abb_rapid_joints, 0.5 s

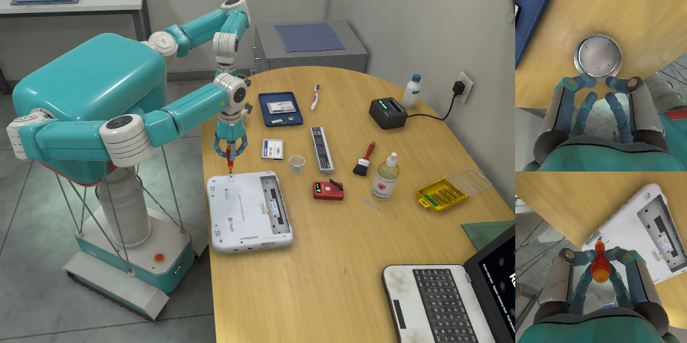R joints 115 26 -79 75 108 -90 126, 478 17 879, 0 0 -100, 62 -79 0, 17, tips 0 -15 122, 14 0 122, 0 15 122, -16 0 122. L joints 73 87 -45 141 -73 94 18, 313 290 840, 0 0 -100, 57 -82 0, 22, tips 0 18 123, 18 0 123, 0 -18 123, -18 0 123. Torso joints 250. Base. Camera 921 -764 1674, -30 65 -69, 90 44 3
T_ROB_R: MoveAbsJ [114.5,25.6,-79.1,75.4,108.2,-90.5,125.5], vmax, fine, tool0;
T_ROB_R: g_MoveTo 16.6;
T_ROB_R: Set_thumb [0.0,-15.4,121.5];
T_ROB_R: Set_index [14.2,0.0,122.0];
T_ROB_R: Set_middle [0.0,14.6,122.1];
T_ROB_R: Set_ring [-16.0,0.0,122.0];
T_ROB_L: MoveAbsJ [73.3,87.3,-44.9,141.4,-72.6,93.8,18.3], vmax, fine, tool0;
T_ROB_L: g_MoveTo 21.8;
T_ROB_L: Set_thumb [0.0,17.7,123.4];
T_ROB_L: Set_index [17.8,0.0,122.9];
T_ROB_L: Set_middle [0.0,-17.5,123.4];
T_ROB_L: Set_ring [-18.0,0.0,123.1];
Set_torso [250.3];
Set_base [0.0,0.0,0.0];

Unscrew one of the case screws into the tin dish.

T_ROB_R: MoveAbsJ [115.5,25.5,-81.8,75.5,109.8,-88.5,155.0], vmax, fine, tool0;
T_ROB_R: g_MoveTo 1.9;
T_ROB_R: Set_thumb [1.0,12.6,100.5];
T_ROB_R: Set_index [-23.9,7.0,89.0];
T_ROB_R: Set_middle [3.0,-23.4,89.1];
T_ROB_R: Set_ring [21.0,9.0,90.0];
T_ROB_L: MoveAbsJ [73.3,87.3,-44.8,141.4,-72.7,93.8,18.2], vmax, fine, tool0;
T_ROB_L: Set_thumb [0.0,17.2,123.5];
T_ROB_L: Set_index [17.7,0.0,122.9];
T_ROB_L: Set_middle [0.0,-17.8,123.5];
